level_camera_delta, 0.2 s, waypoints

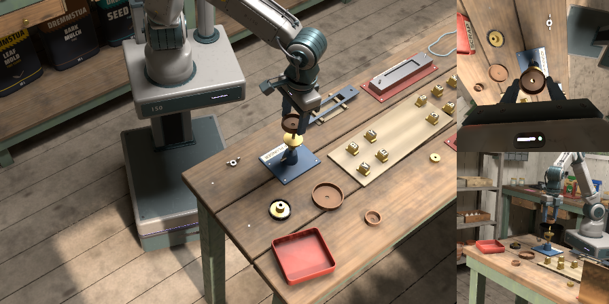R 162 903 816, -1 100 -1, -48 0 88, 55. Camera 1890, 0 78 62, 100 0 0

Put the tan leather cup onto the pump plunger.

R508506505500500500498
